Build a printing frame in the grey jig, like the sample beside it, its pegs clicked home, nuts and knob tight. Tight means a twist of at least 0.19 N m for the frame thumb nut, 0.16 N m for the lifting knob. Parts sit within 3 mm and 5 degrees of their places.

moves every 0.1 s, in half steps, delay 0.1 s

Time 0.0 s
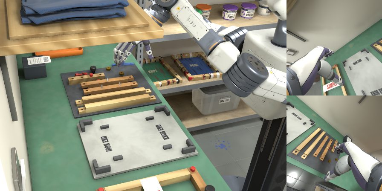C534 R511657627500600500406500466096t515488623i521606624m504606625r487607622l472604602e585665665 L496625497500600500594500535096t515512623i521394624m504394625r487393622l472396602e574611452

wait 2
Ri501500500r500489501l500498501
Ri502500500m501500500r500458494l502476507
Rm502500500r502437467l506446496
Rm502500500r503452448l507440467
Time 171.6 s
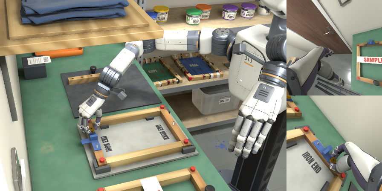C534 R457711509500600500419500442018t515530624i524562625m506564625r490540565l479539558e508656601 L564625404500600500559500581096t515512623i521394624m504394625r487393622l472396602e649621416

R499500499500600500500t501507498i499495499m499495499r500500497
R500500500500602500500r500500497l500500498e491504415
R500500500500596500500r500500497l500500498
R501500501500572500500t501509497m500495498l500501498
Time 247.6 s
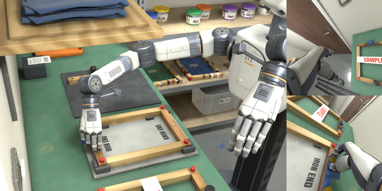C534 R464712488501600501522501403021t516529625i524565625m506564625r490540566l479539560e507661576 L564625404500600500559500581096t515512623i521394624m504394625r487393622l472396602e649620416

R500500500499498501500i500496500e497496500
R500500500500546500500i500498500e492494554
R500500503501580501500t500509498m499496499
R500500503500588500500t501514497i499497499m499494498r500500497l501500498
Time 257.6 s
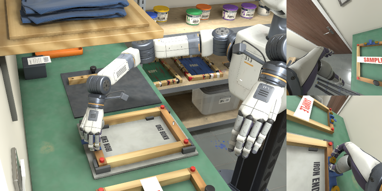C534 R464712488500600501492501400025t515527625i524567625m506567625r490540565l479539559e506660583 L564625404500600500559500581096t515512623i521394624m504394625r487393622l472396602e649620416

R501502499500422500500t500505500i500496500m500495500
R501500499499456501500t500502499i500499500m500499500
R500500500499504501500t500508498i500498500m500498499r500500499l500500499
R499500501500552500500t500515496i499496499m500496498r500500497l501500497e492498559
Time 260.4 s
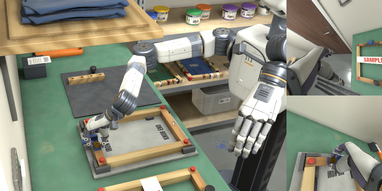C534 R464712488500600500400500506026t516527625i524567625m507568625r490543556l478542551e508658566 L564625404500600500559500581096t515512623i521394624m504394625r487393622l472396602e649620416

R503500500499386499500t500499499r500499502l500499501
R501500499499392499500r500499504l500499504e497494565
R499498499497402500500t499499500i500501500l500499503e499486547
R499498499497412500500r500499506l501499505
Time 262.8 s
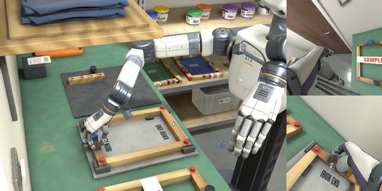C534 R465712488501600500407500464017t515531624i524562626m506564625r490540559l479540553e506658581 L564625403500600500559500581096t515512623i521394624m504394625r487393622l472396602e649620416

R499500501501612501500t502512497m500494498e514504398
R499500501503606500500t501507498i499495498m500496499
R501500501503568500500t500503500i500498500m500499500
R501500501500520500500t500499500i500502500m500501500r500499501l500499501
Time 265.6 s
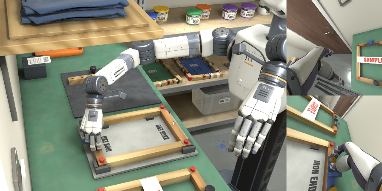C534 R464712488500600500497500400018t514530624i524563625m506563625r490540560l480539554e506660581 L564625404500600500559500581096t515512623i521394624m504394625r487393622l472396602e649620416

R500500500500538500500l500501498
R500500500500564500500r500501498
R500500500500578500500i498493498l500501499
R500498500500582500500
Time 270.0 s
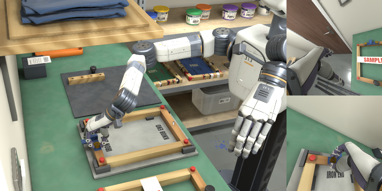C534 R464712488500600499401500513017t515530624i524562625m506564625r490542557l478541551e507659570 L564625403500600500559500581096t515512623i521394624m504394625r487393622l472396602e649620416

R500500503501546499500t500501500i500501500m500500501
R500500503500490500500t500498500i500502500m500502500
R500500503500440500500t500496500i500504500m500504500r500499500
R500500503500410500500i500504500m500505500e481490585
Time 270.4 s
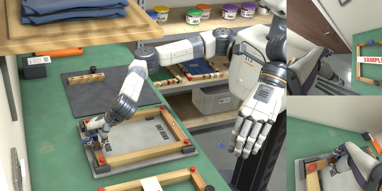C534 R464712488500600500405500533021t516528625i524563625m506565626r490542557l478541551e509659560 L564625403500600500559500581096t515512623i521394624m504394625r487393622l472396602e649620416

R500500503500398500500m500503500
R501500499499394499500
R503500497499394499500i500502500r500499502l500500502
R501498499497400500500r500499506l500499503e497492559
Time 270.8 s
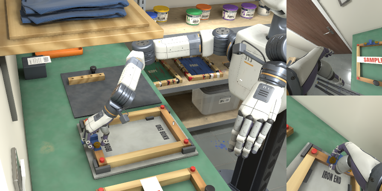C534 R464712488501600501407501464027t515526624i524567625m506569626r490541557l478541551e506658577 L564625404500600500559500581096t515512623i521394624m504394625r487393622l472396602e649620416

R500498500497406500500
R500498500497412500500l501499505e499488524
R501498499497414500500r500500502l501499504
R499498499499416501500r500500502l501499504
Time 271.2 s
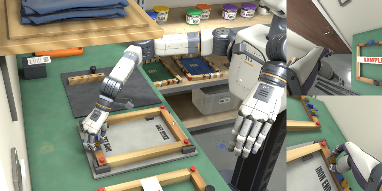C534 R464712488501600501447501415028t515525624i524569625m506569626r490540563l479540556e506657585 L564625404500600500559500581096t515512623i521394624m504394625r487393622l472396602e649620416

R500500500500416500500r500500502l500500502
R500500500500416500500r500500502
R501500499499414499500t500505500i500495500m500499500l500500501
R500500497497416500500
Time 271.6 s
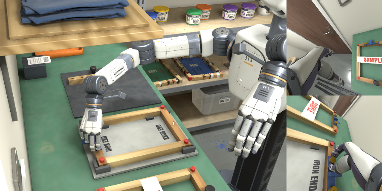C534 R464712489501600501503501400028t515526624i524568625m506569625r491540565l479539559e506660581 L564625404500600500559500581096t515512623i521394624m504394625r487393622l472396602e649620416

R499500499499418501500t500505500i500495500
R500500500500440500500t500499500i500494500
R501500499501470501500t499500500i500499500m500499500
Rt499507498i499498499m500497499l500500499
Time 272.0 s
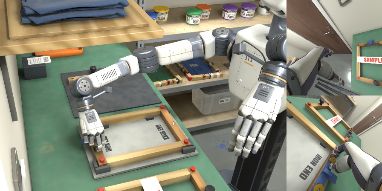C534 R465712488501600500549499413023t516527625i524562626m506568626r491540566l479539560e509660562 L564625403500600500559500581096t515512623i521394624m504394625r487393622l472396602e649620416

Rt500513497i499496498m500494498r500500497l500500497
R499500501500500500500t500516496i499494498m500494498l501500497
R499500499i499493498r500500497
Ri499492497m499495498r500500497l501501498
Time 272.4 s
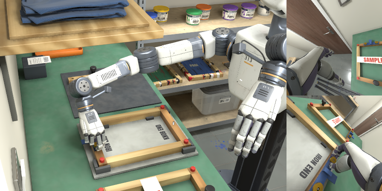C534 R464712489500600500550500413018t517531624i524562625m507564624r491540563l479539557e509660561 L564625404500600500559500581096t515512623i521394624m504394625r487393622l472396602e649620416

Rt499513496l500500498
Rt500518494i498490497m500493498r499500497l500500498
Rt501527489i497486495m500489496r499500497l500500498
Rt501528489i497485495l500501498
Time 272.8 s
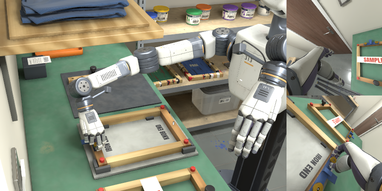C534 R464712488500600500550500413017t517531624i524562625m506564624r490540560l479539554e509660561 L564625404500600500559500581096t515512623i521394624m504394625r487393622l472396602e649620416

Rt501528489i498484495m499488495r500501498l500501498
Rl500501498
Rt501528488r500501499
hold
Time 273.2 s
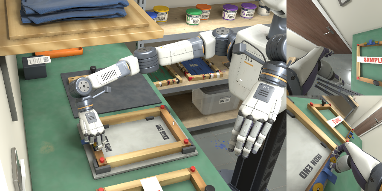C534 R464712488500600500550500413015t517531624i525561625m506563624r490541557l478541552e509660561 L564625404500600500559500581096t515512623i521394624m504394625r487393622l472396602e649620416

Rr500501499l500501499
R499500499500506500500
R499500499500516500500
R499500499500526500500r500502499
R499500499500534500500e492502554
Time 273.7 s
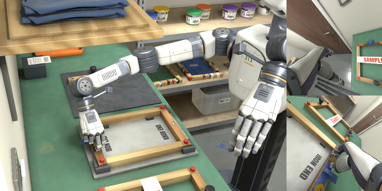C534 R465712488501600501544500410015t516531624i525560625m506563624r490542556l478542551e509660563 L564625404500600500559500581096t515512623i521394624m504394625r487393622l472396602e649620416

R499500499500538500500
R497500500500540500500
R497500500499540501500
R499500499499540501500
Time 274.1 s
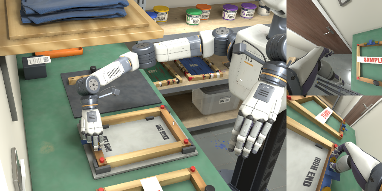C534 R465712488501600501519500402015t515531624i525560625m506563624r490543556l478542551e507661573 L564625404500600500559500581096t515512623i521394624m504394625r487393622l472396602e649620416

R497500500500540500500
R497500500500540500500
R497500500500540500500t504529489e497486528
R499500501501540501500
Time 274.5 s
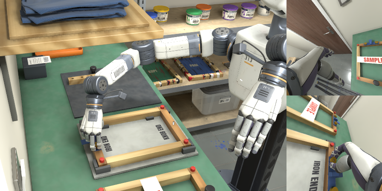C534 R465712488501600500492500400015t515531624i525560625m506563625r490543556l478542551e506660581 L564625404500600500559500581096t515512623i521394624m504394625r487393622l472396602e649620416

R499500501501540501500
R497500500499540501500t504526490i497487495m500489495
R497500500499540501500t504520493i497490496m500492497
R499500501500538500500t504522492i497489495m500491496
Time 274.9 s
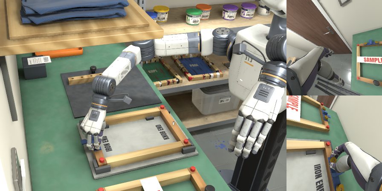C534 R465712488500600500464500407016t515531624i525560625m506563625r490543556l478542551e506657585 L564625404500600500559500581096t515512623i521394624m504394625r487393622l472396602e649620416

R499500501500540500500t504525491i497487495m500490496
R499500501500540500500t503524491e497486497
R499500501500540500500
R499500501501540499500
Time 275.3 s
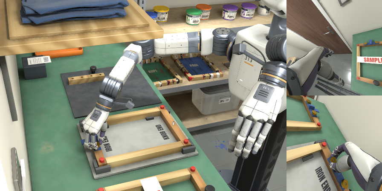C534 R465712488500600500440500420016t516531624i524561625m507564625r490543556l478542551e506655586 L564625403500600500559500581096t515512623i521394624m504394625r487393622l472396602e649620416

R499500501501540499500t504527489i497485494m499488494
R499500501500538500500t504528489i497484494m499487494
R499500501500538500500
R497500503500540500500i497485494
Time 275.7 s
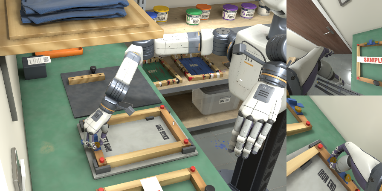C534 R465712488500600500421500439016t515532624i524560625m507564624r490543556l478542551e505655584 L564625403500600500559500581096t515512623i521394624m504394625r487393622l472396602e649620416

R499500504500542500500
R499500504500540500500e498492473
R499500504501534499500t507528488
R499498504501524499500
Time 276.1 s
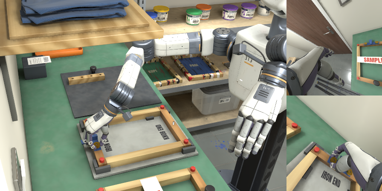C534 R465712488500600499407500462016t514532624i523560625m507564625r490543556l478542551e506655580 L564625403500600500559500581096t515512623i521394624m504394625r487393622l472396602e649620416

R499500504501518499500
R497500506500514500500
R497500506501514501500
R499500507503514500500
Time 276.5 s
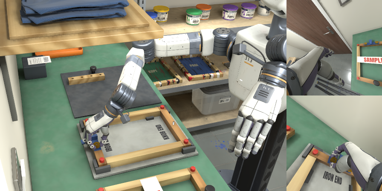C534 R465712488500600499404500473015t515532624i523560625m507564625r490543556l478542551e506654577 L564625403500600500559500581096t515512623i521394624m504394625r487393622l472396602e649620416

R499500507501514499500
R499500507501514499500
R499500507501516499500t508527489m498485494
R499500507501516499500
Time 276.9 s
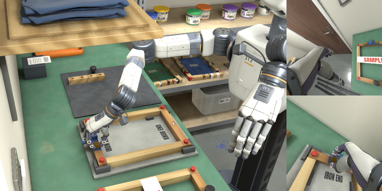C534 R465712488500600499402500482015t515532624i523560625m507565625r490543556l478542551e506655575 L564625403500600500559500581096t515512623i521394624m504394625r487393622l472396602e649620416

R499500507501514499500
R499500507501514499500
R499500507500516500500
R499500507500516500500
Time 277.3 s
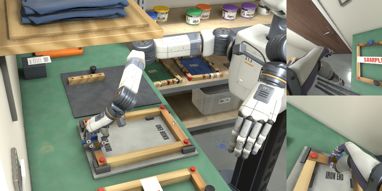C534 R465712487500600499400500491015t515532624i523560625m506565625r490543556l478542551e506655572 L564625403500600500559500581096t515512623i521394624m504394625r487393622l472396602e649620416

R500500503500496500500
hold
hold
hold
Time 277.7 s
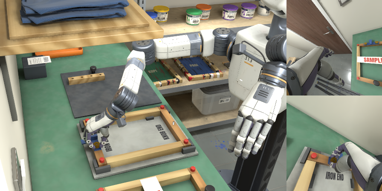C534 R464712487499600499400499490015t516532624i523560625m506564625r490543556l478542551e506655572 L564625403500600500559500581096t515512623i521394624m504394625r487393622l472396602e649620416

hold
R500500500500500500500
hold
hold
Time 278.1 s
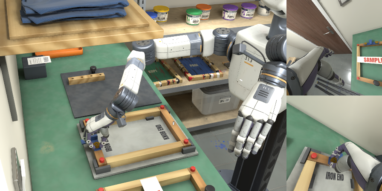C534 R464712487499600499400499490015t516532624i523559625m506564625r490543556l478542551e506655572 L564625403500600500559500581096t515512623i521394624m504394625r487393622l472396602e649620416

hold
R500500500500500500500
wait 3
Rt506523492i499490497m500488495
Rt502509498i500496499m500495498
Rt500499500i500501500m500501500
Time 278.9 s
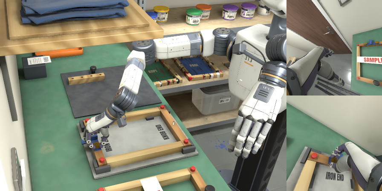C534 R464712487499600499401499490015t516532624i523559625m506564625r490543556l478542551e506655572 L564625404500600500559500581096t515512623i521394624m504394625r487393622l472396602e649620416

Rt500497500i499503500m500503500
Rt500496500i499505500m500505500
Rt500494500i500508500m500506500r500499502l500499501
Rm500503500r500498506l501498505
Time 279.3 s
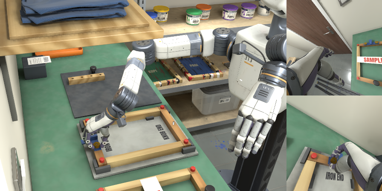C534 R464712487499600499400499490024t516527624i523564625m506569625r490543556l478542551e506655572 L564625404500600500559500581096t515512623i521394624m504394625r487393622l472396602e649620416

Rt500498500m500499500r500498504l500499504
Rm500498500r500497504l501498504
Rr500498504l501499504
Rt499500500l501499504
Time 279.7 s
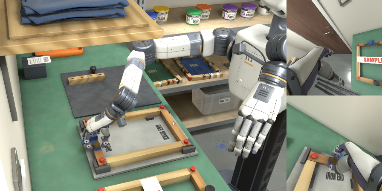C534 R464712487499600499400499490030t516524624i523569625m506569625r490540561l479539556e506655572 L564625404500600500559500581096t515512623i521394624m504394625r487393622l472396602e649620416

Rl500500502
Rr500500502l500500501
Rr500501501
R500500503t500503499r500501501
R500498508503500497500t501508498i500497499m500497499r500501499l500500499
R499498510504484496500t500503500i500499500m500499500r500500501l500500501
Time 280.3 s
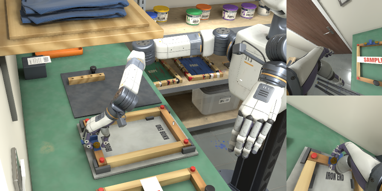C534 R464712487499600499401499490029t515525624i523569625m506569625r490540565l479539559e506655572 L564625404500600500559500581096t515512623i521394624m504394625r487393622l472396602e649620416

R499498507503450497500t501507499i500497500m500497500r500500499l500501499
R500500503500422500500t500496501i500501501m500501501r500500501l500500501
R500500503499412501500e497496557
R499502501500410500500t499497500i500496500m500496500
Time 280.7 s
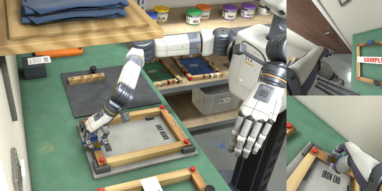C534 R465712488501600501408501461022t516530624i523567625m506567625r490540565l478539559e506655579 L564625403500600500559500581096t515512623i521394624m504394625r487393622l472396602e649620416

R500500500500412500500t499499500m500495500
R499500499497426500500i500499500m500495500e500496517
R500500500497456500500t500507499i500496499m500498499l501500499
Rt502520494i499490497m500493496r500500497l501500498
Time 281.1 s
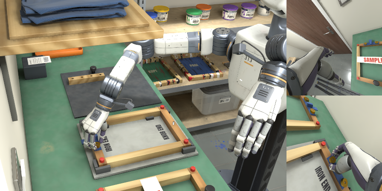C534 R464712489500600501445501416024t515526624i524566626m506564625r490540566l478539560e506654586 L564625403500600500559500581096t515512623i521394624m504394625r487393622l472396602e649620416

Rt503527490i498486495m500489494l501500497
Rt502518494i498490497m500491496r500500497
R501498499t502518494i498489497m500490496r500500497l501500497
hold
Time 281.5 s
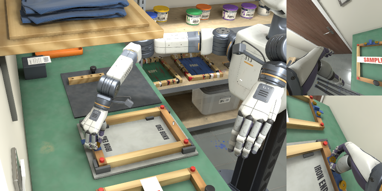C534 R464712489500600501451500413018t515531623i523564625m506563624r491540563l479539557e506654586 L564625404500600500559500581096t515512623i521394624m504394625r487393622l472396602e649620416

Rr500500497l500500498
Rm499490496r499500497l500500498
hold
Rt501519494r500501498l500501498
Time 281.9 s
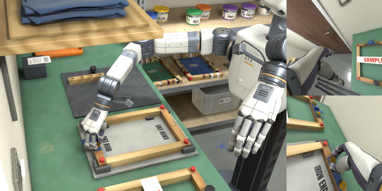C534 R464712489500600501451500413018t515531623i523564625m506563624r490540559l479539554e506654586 L564625404500600500559500581096t515512623i521394624m504394625r487393622l472396602e649620416

hold
hold
Rr499501499l500501499
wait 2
R503498500r500501499l500501499
hold
Rt501520493r500502499
Rt502523491i499487495m500488495
Rt501519493i499489496m500490496
R501498501500504500500t502523492i498488496m500488496
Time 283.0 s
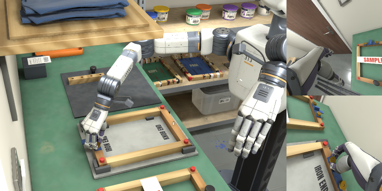C534 R464712489500600501451501413017t515531623i524563625m506563625r490543556l478542551e505654586 L564625404500600500559500581096t515512623i521394624m504394625r487393622l472396602e649620416

R501498501500518500500t502526490i497486495m500487494
R503498500500532500500t503528489i498485495m500486494
R503498500500538500500
R500498500500540500500m499485493
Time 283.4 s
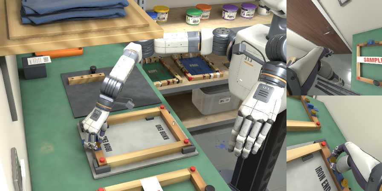C534 R465712489500600501439500421016t513532623i524563625m506564625r490543556l478542551e505654586 L564625403500600500559500581096t515512623i521394624m504394625r487393622l472396602e649620416

R500498500500540500500
R500498500500540500500t507526489e499490484
R500498500500540500500t508524490i496487495m500486494
R499498501501540501500t510526489i496487495m500485493
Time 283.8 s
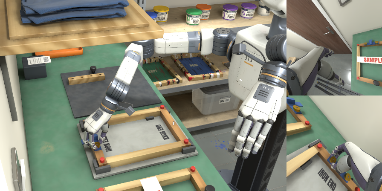C534 R465712488501600500419500441015t510533623i525561625m506563625r490543556l478542551e505653584 L564625403500600500559500581096t515512623i521394624m504394625r487393622l472396602e649620416

R500498503501540501500t512526489
R500498503500538500500
R499498504501528499500t514526489m499483492
R501500501500490500500
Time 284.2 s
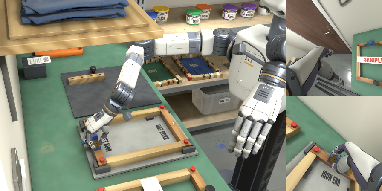C534 R465712488500600500407500464015t508533622i525561625m507564625r490543556l478542551e505653579 L564625403500600500559500581096t515512623i521394624m504394625r487393622l472396602e649620416

Rt515526489i496486495m498483492
hold
Rt515526488
hold
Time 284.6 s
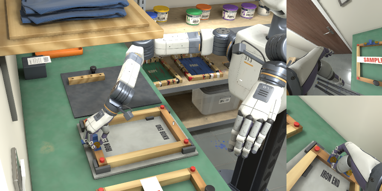C534 R465712488500600500410500457015t510533623i524562625m505564625r490543556l478542551e505653580 L564625404500600500559500581096t515512623i521394624m504394625r487393622l472396602e649620416

Rt509516495i498491497m500490496
Rt500503500i500499500m500498500
Rt499499500i500502500m500502500
Rt499497500i500504500m500503500
Rt501494500i499506500m500505500r500499501l500499501
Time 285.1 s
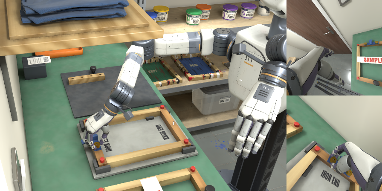C534 R465712488500600500410500457018t510532623i525563625m505566626r490543556l478542551e505653580 L564625403500600500559500581096t515512623i521394624m504394625r487393622l472396602e649620416

R499500501t503493501i499505500m501505500r500499502
Rt504495501m501501500r500498506l501498505
Rr500499504l501499504
Rr500499507
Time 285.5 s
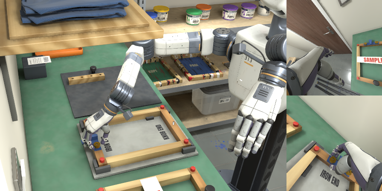C534 R465712489500600500410500457030t513525624i524569625m506571626r490542559l478540553e505653580 L564625404500600500559500581096t515512623i521394624m504394625r487393622l472396602e649620416

Rt501500500r500499505l500500502
Rr500499503
Rr500500501l500500502
Rr500500501
